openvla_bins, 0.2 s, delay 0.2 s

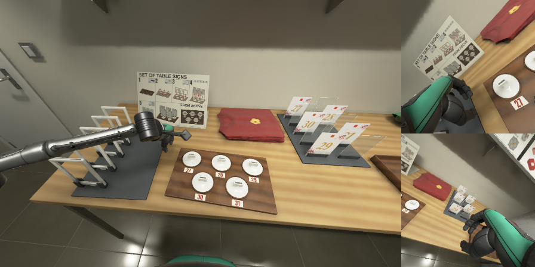R 487 10 152, 0 72 69, 28 -66 69, 22, tips 15 28 124, 24 65 125, 6 65 125, -10 40 66, -21 39 59. L -135 49 584, -12 70 70, -12 69 -71, 26, tips 15 -26 124, 24 -68 126, 7 -67 125, -10 -40 66, -22 -39 59. Base. Head 4 41. Camera 567, 0 -73 -68

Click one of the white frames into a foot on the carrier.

128 128 128 128 128 128 59 128 128 128 128 128 128 128 128 128 128 128 128 128 128 128 97 106 134 127 130 124 70 128 128 128 128 128 128 128 128 128 128 128 128 128 128 128 128 128 128 128 128
